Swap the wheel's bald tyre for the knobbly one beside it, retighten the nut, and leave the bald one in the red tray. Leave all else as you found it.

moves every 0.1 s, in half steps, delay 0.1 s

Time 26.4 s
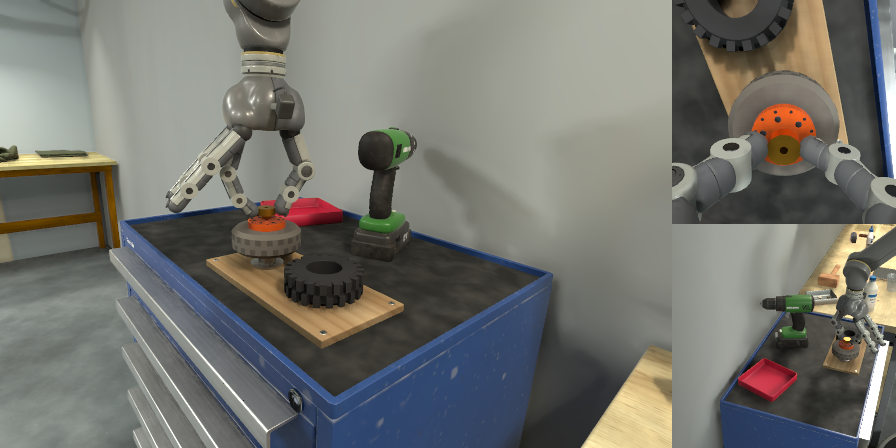C516 R475534392500600500408500461022t500476676i530623659m500521678r470623658e426402333

Ri500492506m500484494r500492506
R500496500t500510497i500492506r500492506
R500492500i500492506r500492506
R500488500i500492505r500492505
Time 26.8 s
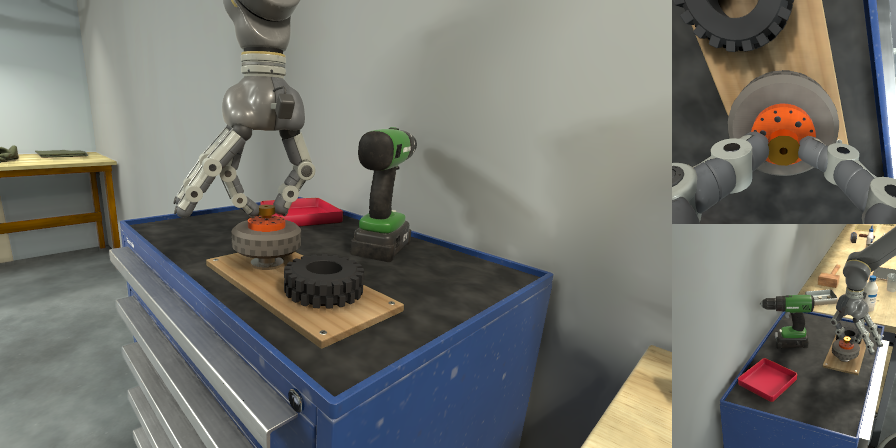C516 R475533392500600500408501461020t500477675i530613666m500520678r470613666e426402332

R500488500i500492505r500492505
Ri500492505r500492505
R500498500i500492505r500492505
Ri500492504r500492504
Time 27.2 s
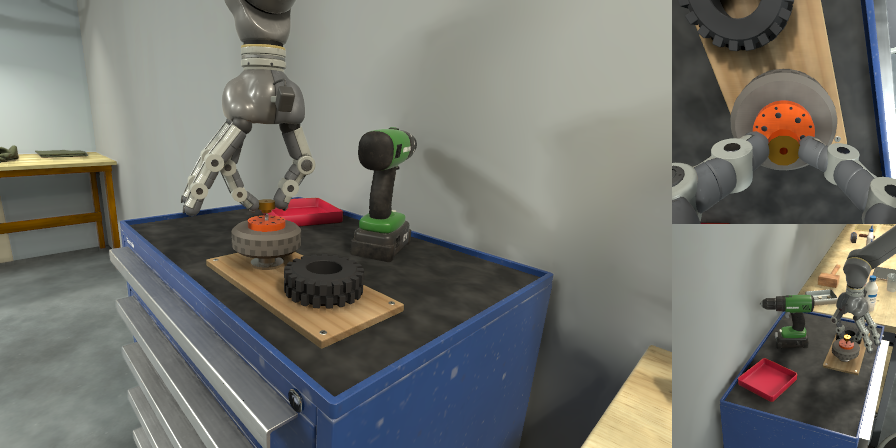C516 R475531392500600500408501461020t500477675i530602673m500520678r470602673e426402331

Ri500495502r500496502
R498496501i500497501r500497501
R498484510i500496502r500497501
R498474523
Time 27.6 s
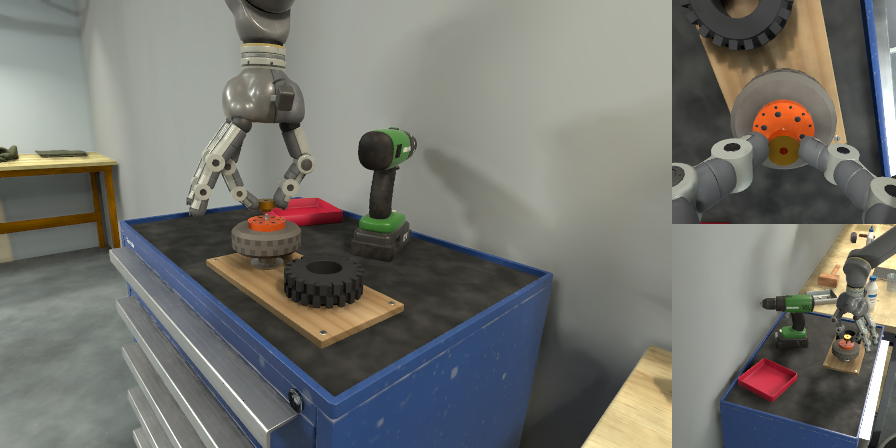C516 R475530393500600500408501461020t500477675i530598675m500520678r470598675e425402331

R491480553r500497501
R487494581
R485510600
R487522599e501544572
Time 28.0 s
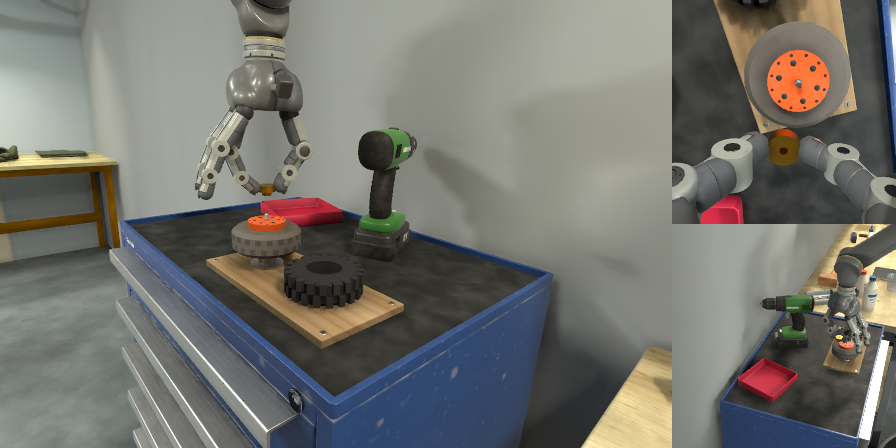C516 R473528409500600500408500461020t500477675i530595677m500520678r470595676e426406340

R488548583
R489576562
R494590538
R498588519
